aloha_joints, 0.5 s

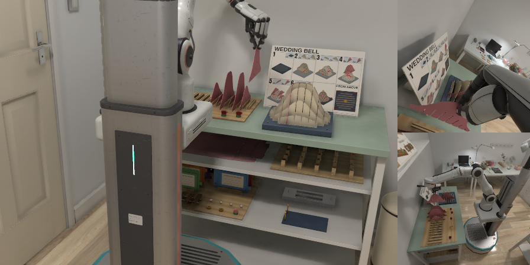R joints 0 28 81 -70 95 80, 670 -158 1052, 1 -8 -100, -12 -99 7, 0, tips 21 57 176, 23 75 178, 9 64 90, -14 61 80, -31 59 72. Torso joints 513. Base. Camera -1278 -541 1372, 89 29 -35, 32 -95 2
[0.008, 0.484, 1.416, -1.229, 1.654, 1.391, 0.00, 0.021, 0.057, 0.176, 0.023, 0.075, 0.178, 0.009, 0.064, 0.090, -0.014, 0.061, 0.080, -0.031, 0.059, 0.072, 0.513, 0.000, 0.000, 0.000]

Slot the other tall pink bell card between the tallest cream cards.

[0.187, 0.294, 1.596, -1.207, 1.523, 1.306, 0.00, 0.023, 0.070, 0.172, 0.025, 0.063, 0.174, 0.009, 0.064, 0.090, -0.015, 0.061, 0.080, -0.031, 0.059, 0.072, 0.513, 0.000, 0.000, 0.000]
